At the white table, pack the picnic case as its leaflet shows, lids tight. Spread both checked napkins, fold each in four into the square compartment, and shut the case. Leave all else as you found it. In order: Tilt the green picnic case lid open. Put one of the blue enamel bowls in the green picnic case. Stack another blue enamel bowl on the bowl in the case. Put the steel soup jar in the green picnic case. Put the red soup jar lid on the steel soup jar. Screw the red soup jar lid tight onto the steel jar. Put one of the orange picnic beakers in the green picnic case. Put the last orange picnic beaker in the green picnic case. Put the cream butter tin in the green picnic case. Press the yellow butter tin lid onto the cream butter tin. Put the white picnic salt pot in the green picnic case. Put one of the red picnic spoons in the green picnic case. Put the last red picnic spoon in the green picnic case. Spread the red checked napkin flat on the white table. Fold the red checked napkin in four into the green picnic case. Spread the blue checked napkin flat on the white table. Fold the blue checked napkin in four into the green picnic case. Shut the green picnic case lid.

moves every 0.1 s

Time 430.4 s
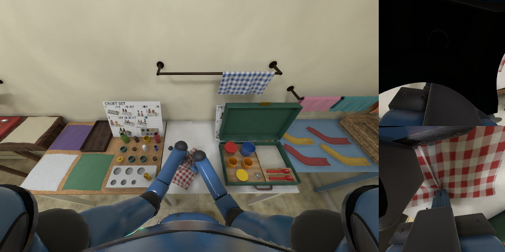C551 R512724328499600500564501577002e546657250 L487724344500600501436501423020e456653264 E500550

hold
L500500498500501500511
hold
L500501498500500500509
hold
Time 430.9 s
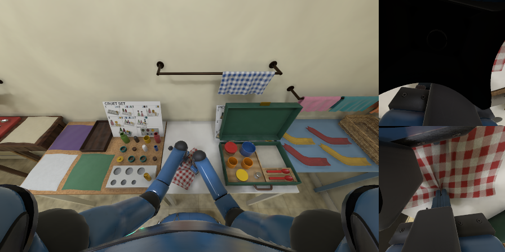C551 R512724328499600500564501577002e546657250 L487724344500600501436501423040e456653264 E500550

L500500498500500500511
hold
hold
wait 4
L501498499
L500496499
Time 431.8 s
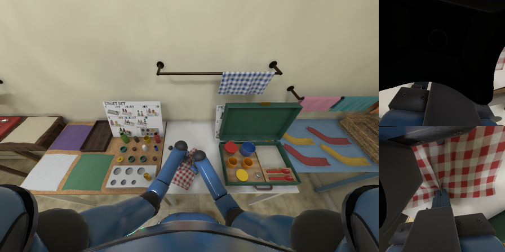C551 R512724328499600500564501577002e546657250 L487723344500600500436501423051e456653264 E500550

L499496500
L498497501
L496498503
L495499504
L496501503
